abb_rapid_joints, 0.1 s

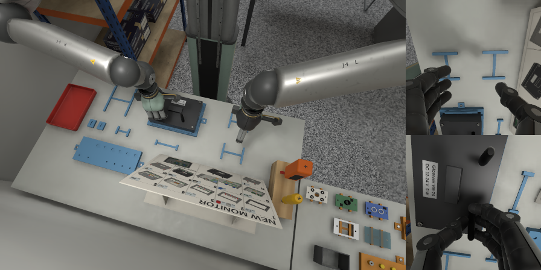R joints 61 29 -102 114 -75 -33 158, 324 -97 87, -1 1 -100, 97 26 0, 8, tips 0 -16 145, 23 2 145, 0 10 148, -23 1 145. L joints 85 47 -125 126 -60 -25 -23, 330 226 130, -1 0 -100, 99 -11 -1, 69, tips 0 44 145, 23 -43 147, 0 -43 147, -23 -43 147. Torso joints 924. Base. Camera 621 170 789, -33 -11 -94, -26 96 -2
T_ROB_R: MoveAbsJ [61.5,29.1,-102.3,114.1,-74.8,-33.1,158.0], vmax, fine, tool0;
T_ROB_R: g_MoveTo 8.4;
T_ROB_R: Set_thumb [0.0,-16.3,145.4];
T_ROB_R: Set_index [23.0,2.2,144.5];
T_ROB_R: Set_middle [0.0,9.8,147.9];
T_ROB_R: Set_ring [-23.0,1.4,144.7];
T_ROB_L: MoveAbsJ [84.7,47.3,-124.6,126.5,-59.7,-24.7,-22.5], vmax, fine, tool0;
T_ROB_L: g_MoveTo 68.8;
T_ROB_L: Set_thumb [0.0,44.0,145.1];
T_ROB_L: Set_index [23.0,-42.5,146.9];
T_ROB_L: Set_middle [0.0,-42.5,146.9];
T_ROB_L: Set_ring [-23.0,-42.5,146.9];
Set_torso [923.8];
Set_base [0.0,0.0,0.0];

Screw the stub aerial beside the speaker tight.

T_ROB_R: MoveAbsJ [61.7,29.1,-102.8,114.2,-74.4,-33.4,154.0], vmax, fine, tool0;
T_ROB_R: g_MoveTo 9.3;
T_ROB_R: Set_thumb [0.0,-16.7,145.1];
T_ROB_R: Set_index [23.0,3.2,144.5];
T_ROB_R: Set_middle [0.0,10.3,147.4];
T_ROB_R: Set_ring [-23.0,1.9,144.6];
T_ROB_L: g_MoveTo 69.2;
T_ROB_L: Set_thumb [0.0,44.5,145.1];
Set_base [0.0,-0.1,0.0];
